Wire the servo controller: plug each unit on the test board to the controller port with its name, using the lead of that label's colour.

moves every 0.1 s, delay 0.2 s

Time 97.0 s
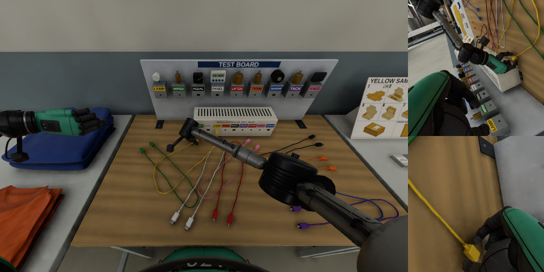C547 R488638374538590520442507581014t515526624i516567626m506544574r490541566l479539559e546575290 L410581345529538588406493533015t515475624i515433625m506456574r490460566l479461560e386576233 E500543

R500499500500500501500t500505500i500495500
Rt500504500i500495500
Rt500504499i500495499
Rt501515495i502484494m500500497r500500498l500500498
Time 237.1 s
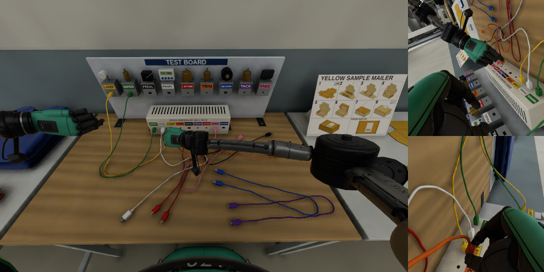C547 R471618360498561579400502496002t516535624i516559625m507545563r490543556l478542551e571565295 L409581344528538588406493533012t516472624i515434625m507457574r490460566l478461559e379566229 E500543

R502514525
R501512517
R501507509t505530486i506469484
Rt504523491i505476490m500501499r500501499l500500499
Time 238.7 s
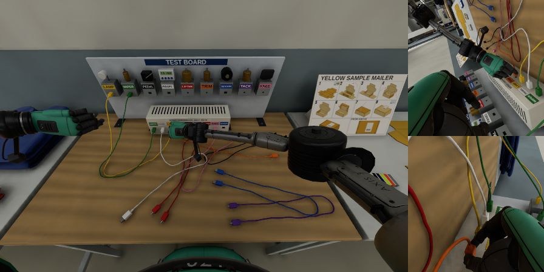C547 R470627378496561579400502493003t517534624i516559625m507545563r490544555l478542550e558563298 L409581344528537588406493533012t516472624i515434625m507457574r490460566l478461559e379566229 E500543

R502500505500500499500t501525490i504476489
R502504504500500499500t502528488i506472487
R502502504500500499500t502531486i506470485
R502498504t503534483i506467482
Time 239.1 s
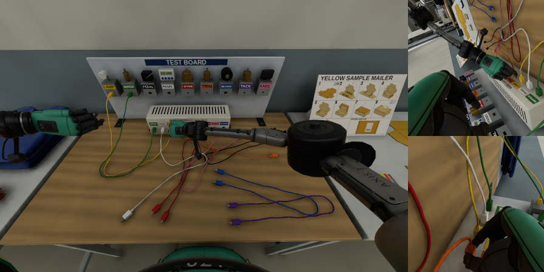C547 R470627379496561579400503492003t517534624i516559625m507545563r490544556l478542551e557560299 L409581344528537588406493533012t516472624i515434625m507457574r490460566l478461559e379566229 E500543

R502498504500500499500
R502500504
R502501504
hold
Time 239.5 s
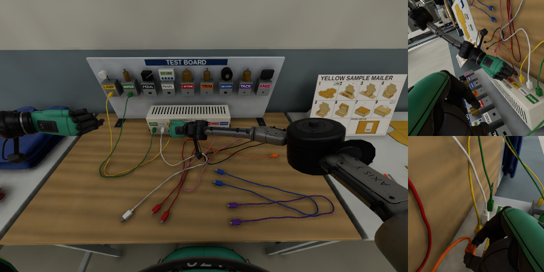C547 R470627379496561579400504491002t517535624i516559625m507545563r490544556l478542551e557559299 L409581344528537588406493533012t516472624i515434625m507457574r490460566l478461559e379566229 E500543

hold
R503503505500499498500
R504504507500497497500t502533484
R504500509
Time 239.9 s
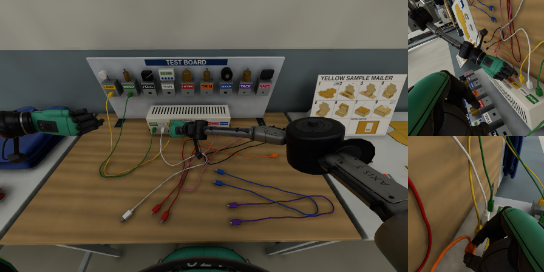C547 R470627379496561579400505491002t518535624i516559625m507545563r490544556l478542551e556559300 L409581344528537588406493533012t516472624i515434625m507457574r490460566l478461559e379566229 E500543

R504496509501499498500
R504499509
R504504509
R504502507500501499500
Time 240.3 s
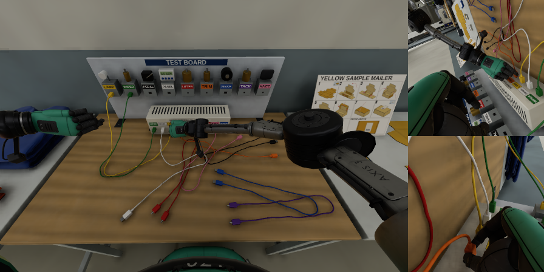C547 R470627380495561579401508487002t518535624i516559625m507545563r490544556l478542551e554555301 L409581344528537588406493533012t516472624i515434625m507457574r490460566l478461559e379566230 E500543

R504497505
R504499506t500532484i507466481
R504502506
hold
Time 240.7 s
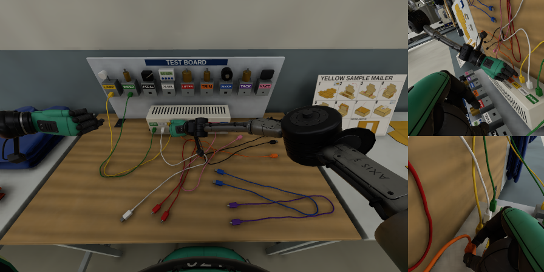C547 R470627381495561579401509487002t518535624i516559625m507545563r490544556l478542551e553553301 L409581344528537588406493533012t516472624i515434625m507457574r490460566l478461559e379566230 E500543

hold
hold
R502501503t500525489i505473487
R501501500500500500500t500509497i502490497
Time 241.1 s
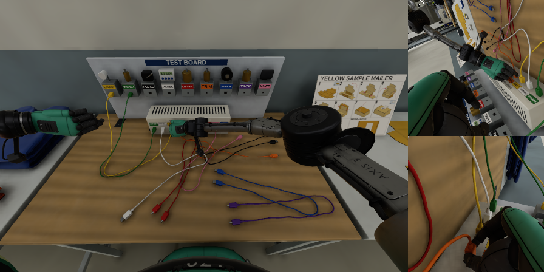C547 R470627381495561579401508487002t518535623i516559625m507545563r490544556l478542551e553554301 L409581344528537588406493533012t516472624i515434625m507457574r490460566l478461559e379566230 E500543

Rt500499500i500501500
R500500501t500499500i500501500
Rt500498500i499501500
R500499499t500498500i500501500
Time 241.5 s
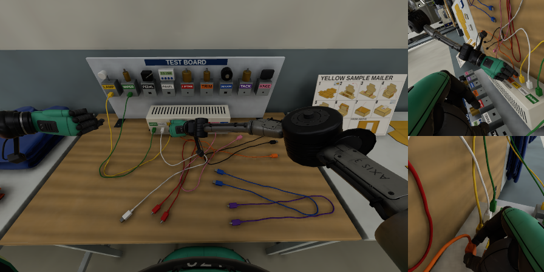C547 R470627380495561579401508487004t518534624i516561626m507545563r490544556l478542551e554554301 L409581344528537588406493533012t516472624i515434625m507457574r490460566l478461559e379566229 E500543

R500495495t500495500i500504499m500500502r500499501l500499501
R500489489t499495500i500504499r500497503
R501486485t498497501i499502500m500499507r500496505l501498505
R500486482m499500506r500498506l501499503
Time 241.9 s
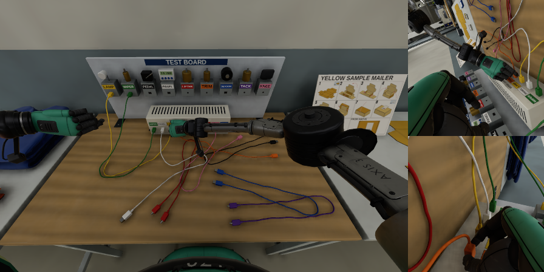C547 R470626379495561579401509487008t518531624i516563626m507545563r490543556l478542551e555554301 L409581344528538588406493533012t516472624i515434625m507457574r490460566l478461559e379566229 E500543

R499487477500502500500m499500503l500499503e519504497
R499489471501504501500t499500500m500500502l500499504e520510494
R499489465501506501500m500500502r500500502e520515492
R499489462501506501500r500500502
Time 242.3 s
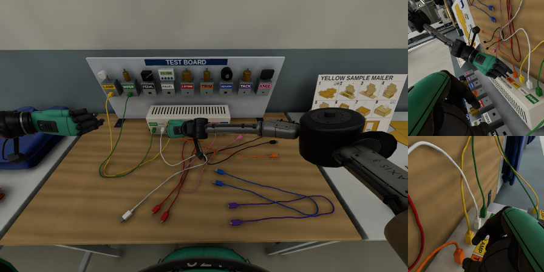C547 R470621373495561579401509488012t516528625i515566626m506544569r490540562l479540555e563554300 L409581344528537588406493533012t516472624i515434625m507457574r490460566l478461559e379566229 E500543

R499491465500506500500m500500502r500500502l501500502
R499492472500505500500m500500502r500500502
R499495484m500500502
Rm500500502
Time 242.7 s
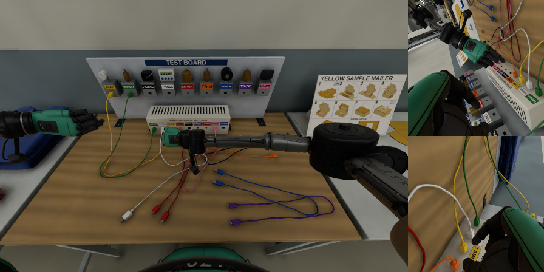C547 R470617358501560580400507496012t515528625i515566626m506544571r490540564l478539559e570561297 L409581344528537588406493533012t516472624i515434625m507457574r490460566l478461559e379566229 E500543

hold
hold
R514500502500505500500t500498500i500502500
R529500504501511500500
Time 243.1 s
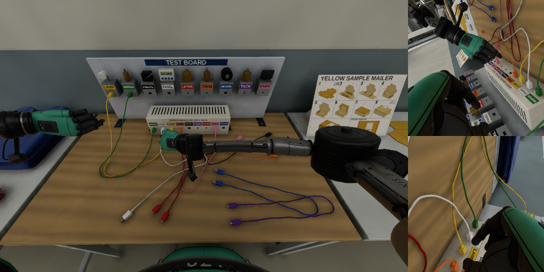C547 R470615352504560580400507499012t515528625i515566626m506544574r490540566l479539560e571562296 L409581344528537588406493533012t516472624i515434625m507457574r490460566l478461559e379566229 E500543

R541501506500515500500
R547501507500518500500e523503491
R550501507500519500500
R550501508500519500500
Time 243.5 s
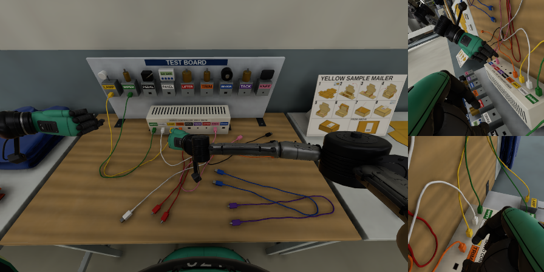C547 R481615354514560579401507513014t515526625i515567626m506544574r490540566l479539560e577564294 L409581344528537588406493533012t516472624i515434625m507457574r490460566l478461559e379566229 E500543

R550501508500519500500
R550501508501519499500
R550500508501519499500e516498491
R550500508500519499500e515495493
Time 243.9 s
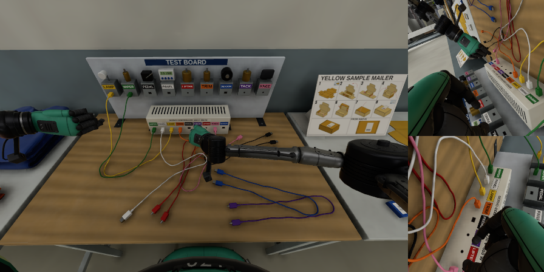C547 R504616357535560571409507540015t515526625i515567626m506544574r490540566l479539560e587565289 L409581344529537588406493533012t516472624i515434625m507457574r490460566l478461559e379566229 E500543

R550500509500519500500
R550501509500519500500
R550501509500519499500
R551501508500519499500e511496493
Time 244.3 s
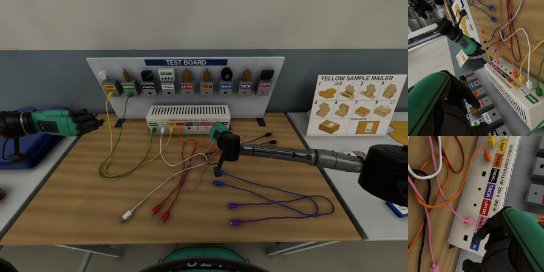C547 R526616360554560559423507564015t515526625i515567626m506544574r490540566l479539560e595564285 L409581344528537588406493533012t516472624i515434625m507457574r490460566l478461559e379566229 E500543

R551501509500519500500e510495494
R550500509500519500500e509496495
R551501509500519499500e508497495
R551500509500518499500e506497496
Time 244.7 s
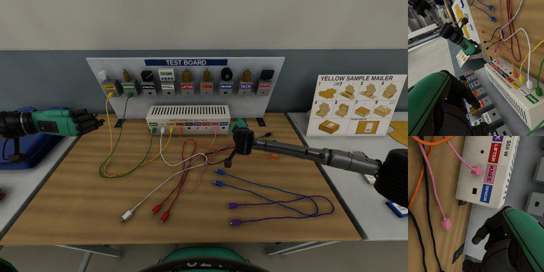C547 R549617364568560541444507583015t515526625i515567626m506544574r490540566l479539560e600563282 L409581344528537588406493533012t516472624i515434625m507457574r490460566l478461559e379566229 E500543

R550501509500518500500e505497497
R545503508500517500500
R533511506500512500500
R520519504500507500500
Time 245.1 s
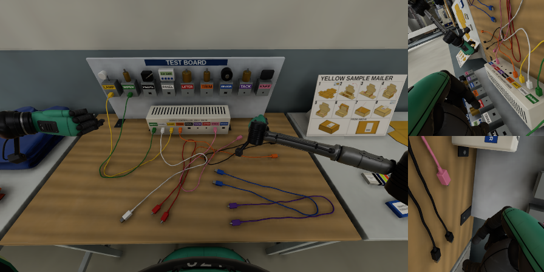C547 R571617367577560521469507595015t515526625i515567626m506544574r490540566l479539560e603561280 L409581344528537588406493533012t516472624i515434625m507457574r490460566l478461559e379566229 E500543

R509524502501503499500
R502524500
R500515499500500500500
hold
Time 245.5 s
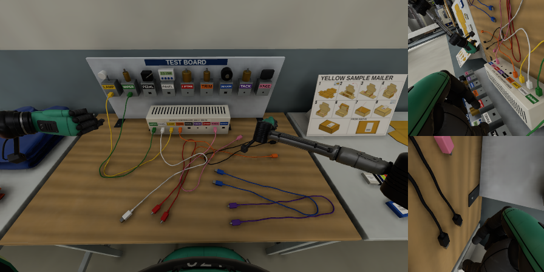C547 R582624369579560510482507598015t515526625i515567626m506544574r490540566l479539560e601564280 L409581344528538588406493533012t516472624i515434625m507457574r490460566l478461559e379566229 E500543

R499500500
hold
R500501500
R501505503500500501500
R501511505500499503500
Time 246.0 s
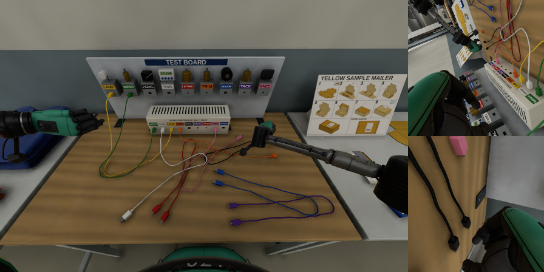C547 R582628369579560510482507598015t515526625i515567626m506544574r490540566l479539560e600566280 L409581344528537588406493533012t516472624i515434625m507457574r490460566l478461559e379566229 E500543

R501514505
R503515503
R504515502
R504513501
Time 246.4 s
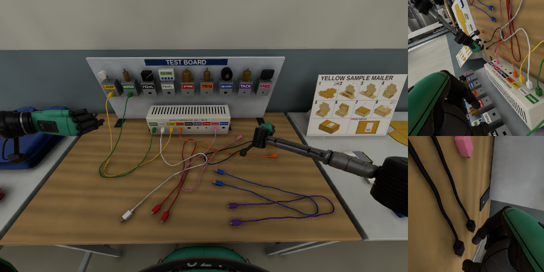C547 R582632370578562511481507598015t515526625i515567626m506544574r490540566l479539560e599567280 L409581344528538588406493533012t516472624i515434625m507457574r490460566l478461559e379566229 E500543

R502507500
hold
hold
R500500500
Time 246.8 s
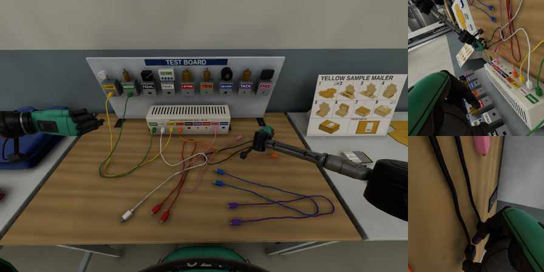C547 R583638371578562511481507598015t515526625i515567626m506544574r490540566l479539560e597569280 L409581344528538588406493533012t516472624i515434625m507457574r490460566l478461559e379566229 E500543

Rt500504500i500496500
R500500500499500501500t500506500i500494500
Rt500506500
Rt500504499i501495499
Rt501514495i502485495m500500498r500500498l500501498
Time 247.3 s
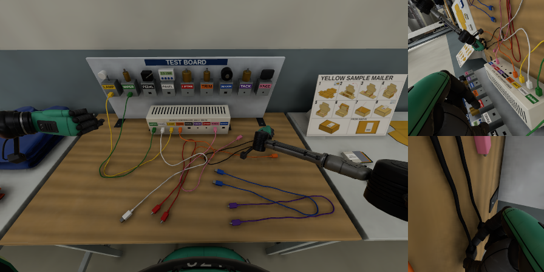C547 R583638371578562511481507598010t515529625i515564626m506544574r490540566l479539560e597569280 L409581344528538588406493533012t516472624i515434625m507457574r490460566l478461559e379566229 E500543

Rt500503499i501496499m499500500r500501500l500500499
Rt501510497i502490497m500500499r500500499l500500499
Rt502519494i504481493m500500497r500500497l500500497
Rt503525490i504475489l501500497
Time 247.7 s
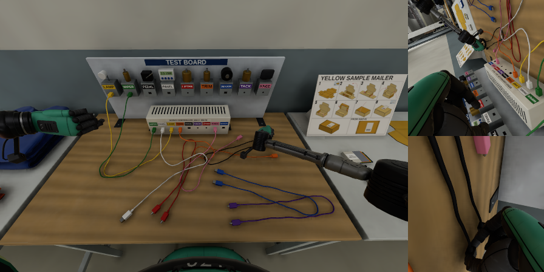C547 R583638371577563511481507598004t515533624i516560625m506544573r490540565l479539559e597569280 L409581344528537588406493533012t516472624i515434625m507457574r490460566l478461559e379566229 E500543

Rt503523491i503477490m500500497r500500497
R500500500t503520493i502479492m500500497r500500497l501501498
R500494500t503517494i501482493m500500497l500501498
R500489499t503514495i500485494m500500497r500500497l500500498e505492501
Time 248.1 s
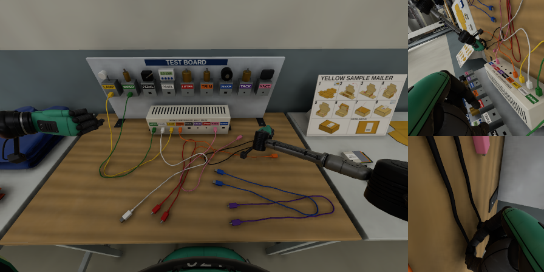C547 R583638371577563511481507598002t515535624i517559625m506544570r490540562l479539556e597569280 L409581344528537588406493533012t516472624i515434625m507457574r490460566l478461559e379566229 E500543

R500484500t504510497i497489496m500500497r500501497l500500498
R500480500t504507498i500492497m500500497l500501498
R500480500t503506498i500495498m500500497
R501483500t501505499i500496499m500501499r499502499
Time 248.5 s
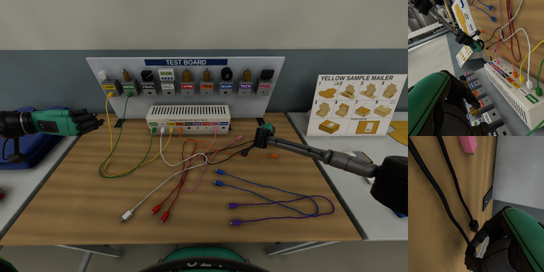C547 R583633371577563511481507598003t516533624i516559625m506544566r490541558l479540553e599566280 L409581344528538588406493533012t516472624i515434625m507457574r490460566l478461559e379566229 E500543

R500490500t500506498i501494498m500500501r499501500
Rt500511497i502489497m500500501
Rt500512496i502487495r500501500
Rt501513496i502486495m500501499r500501499l500501499
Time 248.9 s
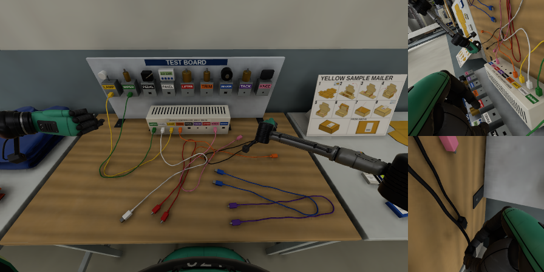C547 R583627371577563511481507598004t517533624i516560625m506545564r490542557l479541552e601564280 L409581344528537588406493533012t516472624i515434625m507457574r490460566l478461559e379566229 E500543

R498499499500499500500t501516495i502484494
R487494497500494500500t503527489i505474488
R475488494500489501500t504533484i507468483
R465483492500485501500
